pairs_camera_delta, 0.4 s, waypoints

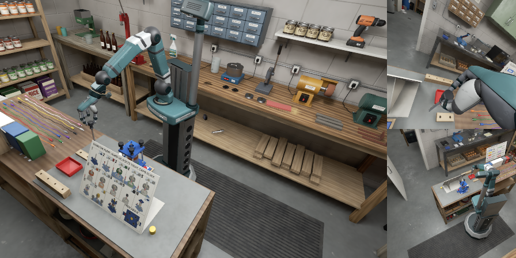R -539 -36 1076, 0 88 48, -82 28 -50, 13, tips 16 27 124, 16 65 125, 7 45 63. Base. Camera 1008, 9 -79 -61

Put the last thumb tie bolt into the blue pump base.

position x=+146 y=-27 z=-8 rotation rx=+2.4 ry=-10.5 rz=-8.6 grip=-13 thumb thumb_x=+1 thumb_y=+10 thumb_z=-3 index index_x=+1 index_y=-10 index_z=-3 middle middle_x=+0 middle_y=+0 middle_z=+0 | base forward=+0 left=+0 turn_left=+0.0
